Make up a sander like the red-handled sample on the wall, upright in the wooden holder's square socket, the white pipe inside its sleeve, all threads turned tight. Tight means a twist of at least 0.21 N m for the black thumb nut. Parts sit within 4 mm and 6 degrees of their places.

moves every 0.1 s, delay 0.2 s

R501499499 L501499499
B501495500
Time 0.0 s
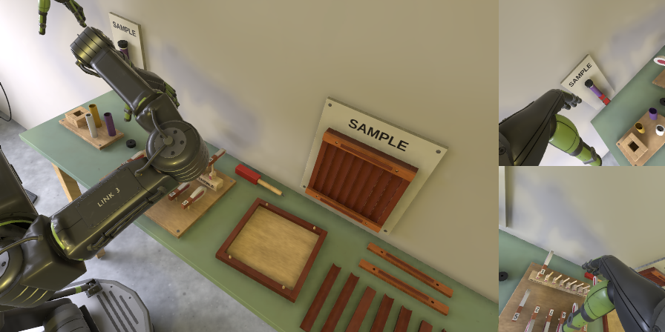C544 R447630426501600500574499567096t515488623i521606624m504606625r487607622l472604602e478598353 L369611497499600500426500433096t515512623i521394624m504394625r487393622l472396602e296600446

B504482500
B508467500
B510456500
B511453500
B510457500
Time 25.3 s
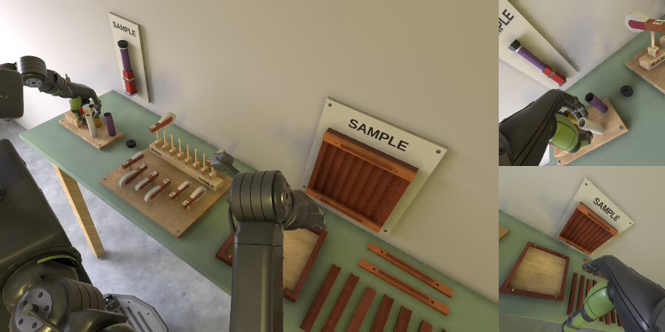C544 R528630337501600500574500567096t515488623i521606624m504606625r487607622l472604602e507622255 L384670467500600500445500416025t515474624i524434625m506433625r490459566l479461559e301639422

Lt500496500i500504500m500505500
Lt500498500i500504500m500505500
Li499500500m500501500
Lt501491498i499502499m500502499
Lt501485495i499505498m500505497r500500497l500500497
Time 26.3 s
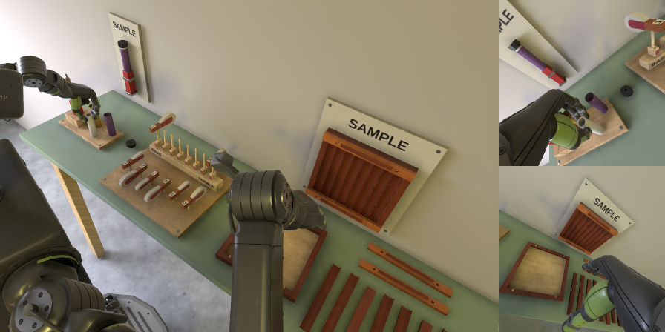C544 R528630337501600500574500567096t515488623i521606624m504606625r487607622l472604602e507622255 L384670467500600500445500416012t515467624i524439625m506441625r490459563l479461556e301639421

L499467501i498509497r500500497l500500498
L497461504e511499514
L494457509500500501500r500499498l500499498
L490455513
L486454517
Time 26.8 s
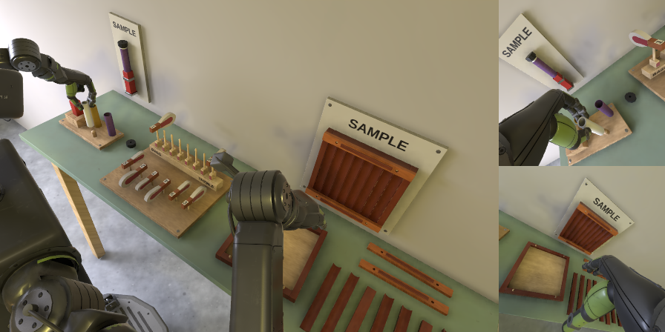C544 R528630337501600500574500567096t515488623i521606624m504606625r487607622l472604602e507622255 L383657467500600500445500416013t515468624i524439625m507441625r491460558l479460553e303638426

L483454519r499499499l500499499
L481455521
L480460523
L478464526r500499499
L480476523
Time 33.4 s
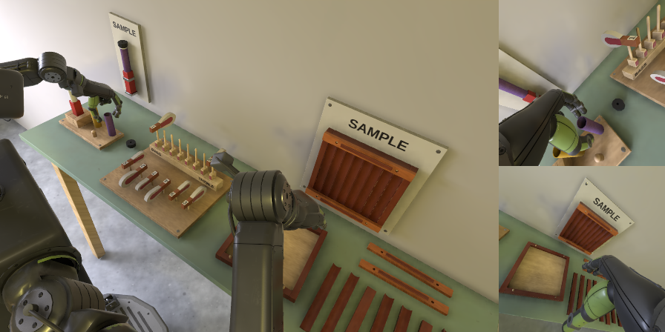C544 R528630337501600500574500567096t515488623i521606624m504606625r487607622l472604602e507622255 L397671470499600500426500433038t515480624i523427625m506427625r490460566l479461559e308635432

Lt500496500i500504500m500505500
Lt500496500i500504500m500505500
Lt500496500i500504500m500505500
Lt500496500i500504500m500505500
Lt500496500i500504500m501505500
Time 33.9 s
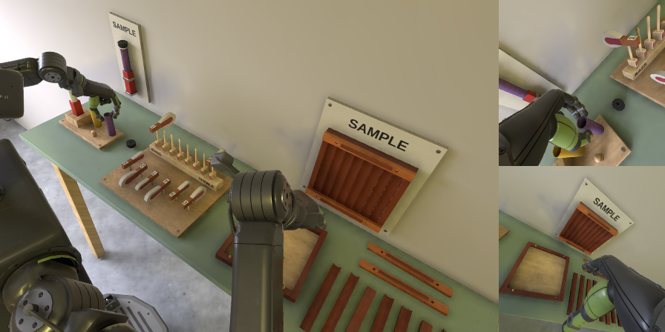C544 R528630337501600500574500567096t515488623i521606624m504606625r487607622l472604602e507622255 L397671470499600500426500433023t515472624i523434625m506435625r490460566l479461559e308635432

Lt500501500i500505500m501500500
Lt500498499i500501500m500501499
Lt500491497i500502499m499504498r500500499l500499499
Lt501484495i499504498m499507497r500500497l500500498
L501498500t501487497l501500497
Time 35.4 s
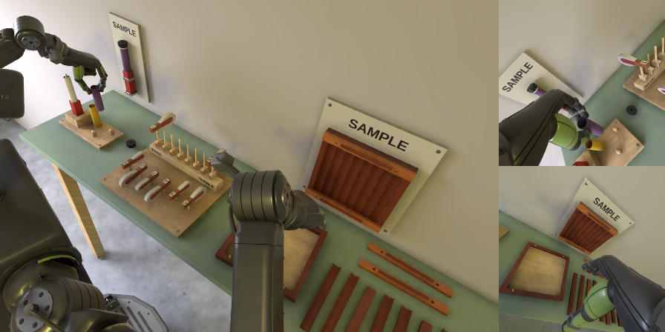C544 R528630337501600500574500567096t515488623i521606624m504606625r487607622l472604602e507622255 L390645473504600504426505433016t515469624i523437626m506438625r491459557l479460552e309635433

L467465512504500496500t501488497i499506498m500507498r499499499l500499499e498506497
L464468512504500496500t501489497m500506498r500499499l500499499e499506498
L463473513504500496500t501487496m500507497r500498499
L466479512503500496500t501485496i499507498m500508497
L475491509503500497500t501489497i499505498m500506498
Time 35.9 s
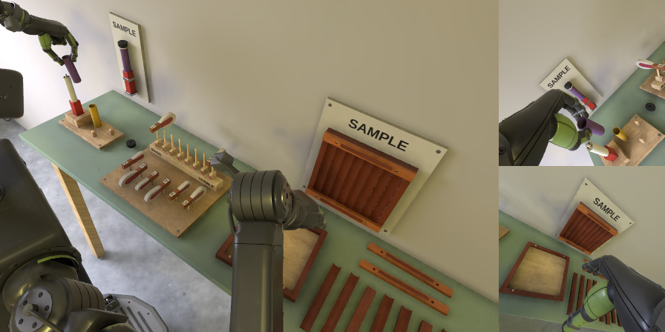C544 R528630337501600500574500567096t515488623i521606624m504606625r487607622l472604602e507622255 L372627480513599511426517434016t515470624i523438625m506438625r490458556l478458551e307637430

L485501505
L494503502501499499500
hold
hold
L501499500500500501500
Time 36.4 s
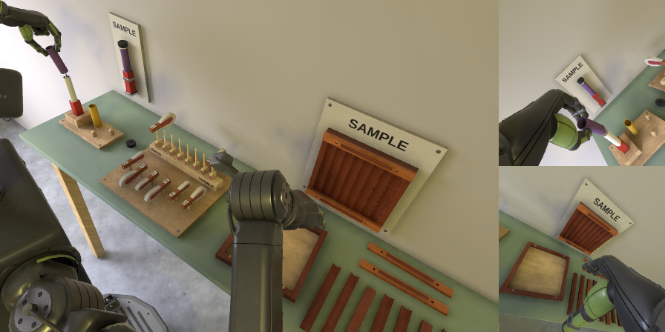C544 R527630337501600500574500567096t515488623i521606624m504606625r487607622l472604602e507622255 L362624483517597515428523435017t516470624i523437625m506438626r490457556l478458551e305640427

hold
L501501500
L501503499501500500500
L501504498502500500500
L500504498502499500500
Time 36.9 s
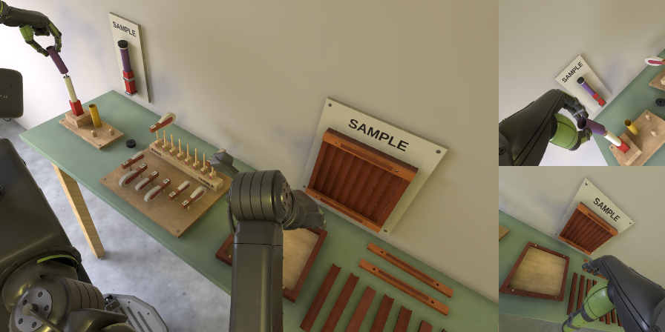C544 R528630337501600500574500567096t515488623i521606624m504606625r487607622l472604602e507622255 L362624483516597515428522435017t516470624i523437625m506438626r490457556l478458551e304640427

L500503498502499501500
L501504498
L501504499501500500500
L501505499501500500500
L501504500
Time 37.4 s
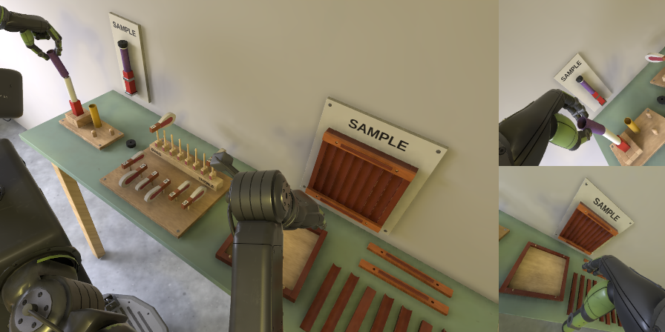C544 R528630337501600500574500567096t515488623i521606624m504606625r487607622l472604602e507622255 L362627482515597518428524435017t516470624i523437625m506438626r490457556l478458551e303642424

L502503501
L503501502499500501500
L504500503497500503500
L506500504496500505500
L507500504495500506500
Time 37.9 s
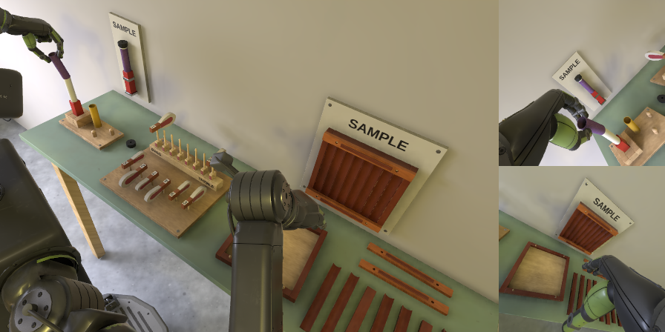C544 R528630337501600500574500567096t515488623i521606624m504606625r487607622l472604602e507622255 L362629483514597518428523435017t516470624i523437625m506438626r490457556l478458551e302642423

L506500504495500506500
L505501505495500506500
L505502504494500507500
L505502503495500506500
L503503502497500503500
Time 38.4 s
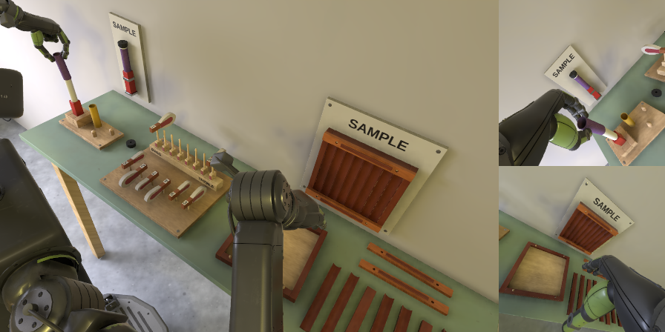C544 R528630337501600500574500567096t515488623i521606624m504606625r487607622l472604602e507622255 L365630485504600508426508433017t516470624i523437625m506438626r490457556l478458551e306637429

L502504501499500502500
L501503500
hold
hold
hold
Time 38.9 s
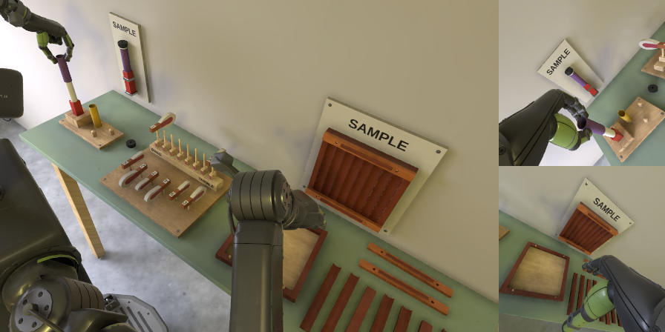C544 R528630337501600500574500567096t515488623i521606624m504606625r487607622l472604602e507622255 L365632485499600504426502433017t516470624i523437625m506438626r490457556l478458551e309635432

hold
hold
L501498499
Lt499489497i500505499m500507497
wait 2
L501506500
L500514500
L500520499t501488497
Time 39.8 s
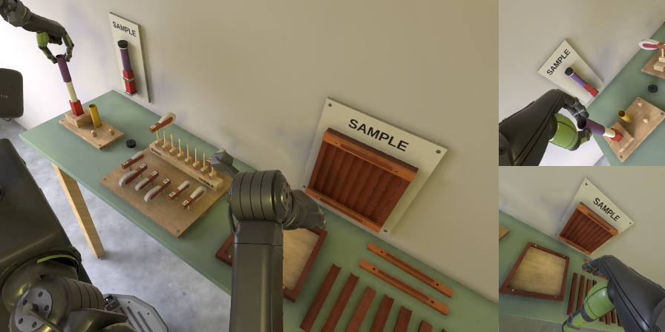C544 R528630337501600500574500567096t515488623i521606624m504606625r487607622l472604602e507622255 L365631485499600504426502433016t515470624i524438625m506438626r490457556l478458551e309635432

L500523499e492511489
L500525499
L501524500
L501520500499500500500
L500514499t501487496i499506498m499508496
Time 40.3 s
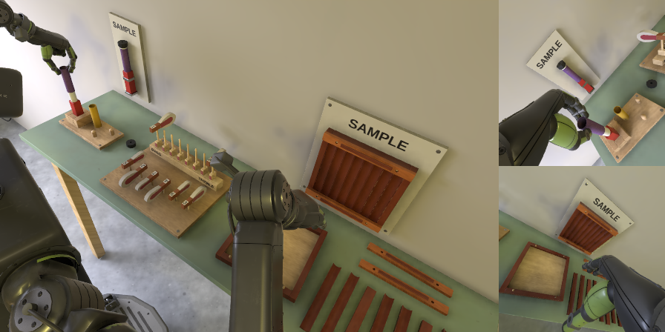C544 R528630337501600500574500567096t515488623i521606624m504606625r487607622l472604602e507621255 L365642485499600505426502433016t515470624i524438625m506438626r490457556l478458551e305639427

L500509500
L500507500
L501504500
hold
Lt502485496
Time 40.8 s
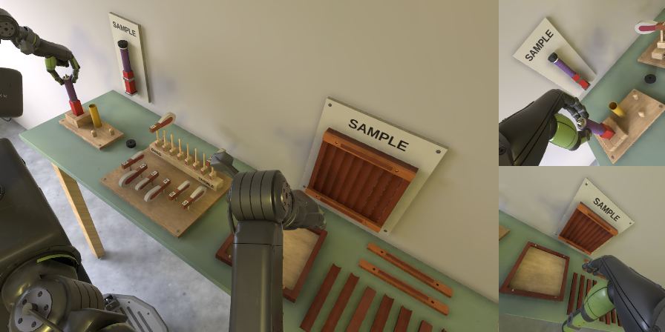C544 R528630337501600500574500567096t515488623i521606624m504606625r487607622l472604602e507621255 L365650485499600504426502433016t515470624i524438625m506439625r490457556l478458551e302640424

Lt502483495i499506498m500508497
Lt501487497i499505499m500506498
Lt500496499i500502499m500502499
Lt500501500i500499500m500499500
Lt500503500i500497500m500497500
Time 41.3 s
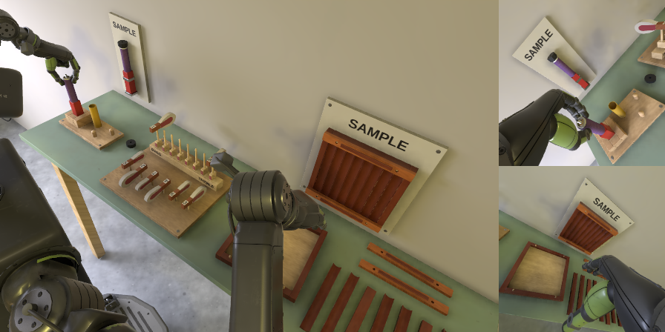C544 R528630337501600500574500567096t515488623i521606624m504606625r487607622l472604602e507621255 L365650485499600504426502433016t515470624i524438625m506439625r490457556l478458551e302640424

L501499500t500505500i500495500m500495500
L501491500t500512500i500489500m500487500r500502504l500502504
L503483499t500509500m500490500r500501503l500501503
L513484493t500505500r500502506l501502505
L524492487r500500504l500500503
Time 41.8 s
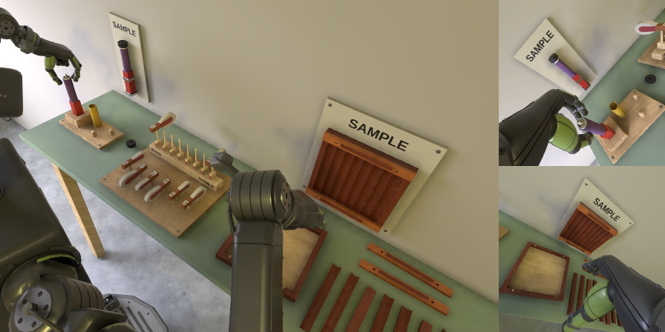C544 R528630337501600500574500567096t515488623i521606624m504606625r487607622l472604602e507621255 L366648485499600504426502433036t515479625i524429625m506428625r490458558l478459553e303640424

L534507482499500500500m501500500r500500504l500500503
L540520479r500500502l500500502
L541526478499501499500r500500502e505499506
L541527478499501499500r500500502l501500501
L542527477499500499500l501500501
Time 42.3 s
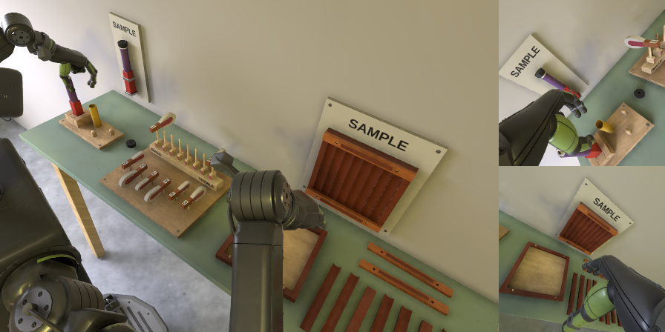C544 R528630337501600500574500567096t515488623i521606624m504606625r487607622l472604602e507621255 L381651477499600503426501433041t515482624i524425625m507425625r490459564l478460558e305637428

L542527477499500499500r500501501
L541527478r500501501l500501501
L540527478498500500500
L537528479
L531529482499500499500
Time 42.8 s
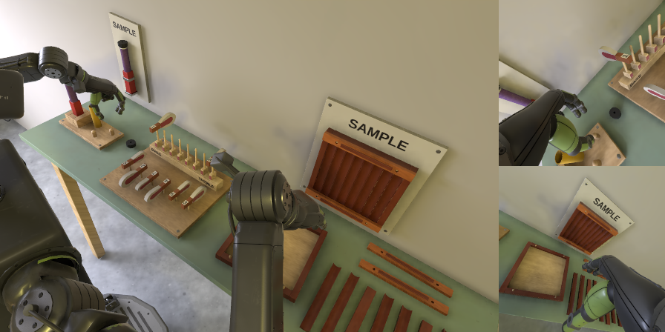C544 R528630337501600500574500567096t515488623i521606624m504606625r487607622l472604602e507622256 L404666465499600502425501433041t515482624i524425625m507425625r490460566l479461559e312634435

L519526489499500499500
L507520496
L501511499
hold
hold
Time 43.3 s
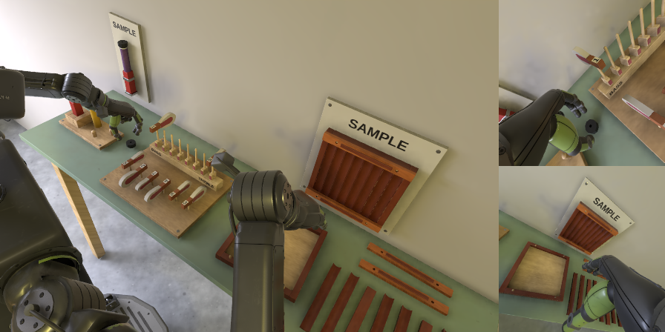C544 R528630337501600499574500567096t515488623i521606624m504606625r487607622l472604602e507622256 L416679459499600500426499433041t515482624i524425625m507425625r490460566l478461559e321632443

hold
hold
hold
L499499501
hold
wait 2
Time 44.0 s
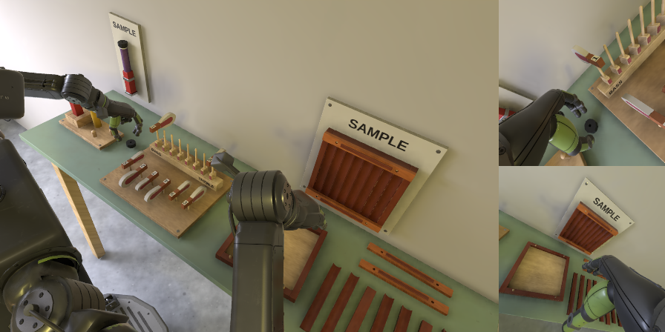C544 R528630337501600500574500567096t515488623i521606624m504606625r487607622l472604602e507622255 L415680459500600500426500433041t515482624i524425625m507425625r490460566l478461559e321632443

L500505502
L501511503
L501515503
L501516503
L500515501
L500512500
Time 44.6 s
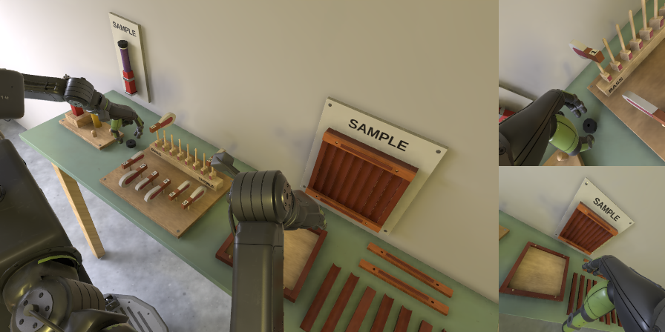C544 R528630337501600500574500567096t515488623i521606624m504606625r487607622l472604602e507622255 L416684461500600500426500433041t515482624i524425625m507425625r490460566l478461559e321633443

L500507500
hold
hold
hold
Lt500495500i499510500m500505500
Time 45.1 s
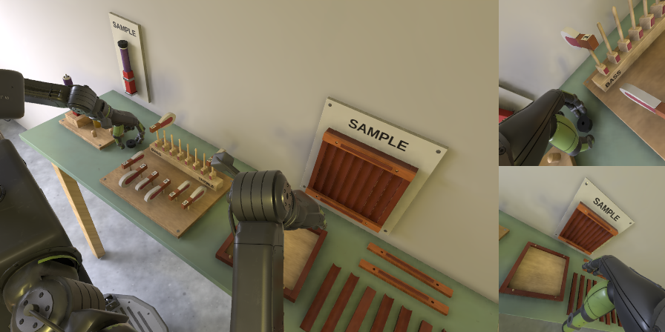C544 R528630337501600500574500567096t515488623i521606624m504606625r487607622l472604602e507622255 L416689461500600500426500433041t515482624i524425625m507425625r490460566l478461559e322633444

hold
Lt500495500i500505500m500505500
Lt500495500i500502500m500505500
Lm500505500
Lt500499500i500501500m499500500
Lt500492498i500504499m499502499r500500499l501500499
